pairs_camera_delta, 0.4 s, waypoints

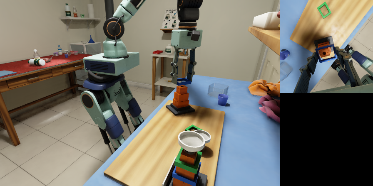R 173 -63 654, 1 92 39, -94 13 -31, 58. Camera 369, -2 -92 -39

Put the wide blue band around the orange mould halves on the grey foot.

position x=+7 y=+29 z=+25 rotation rx=+0.4 ry=-0.8 rz=-0.6 grip=-10
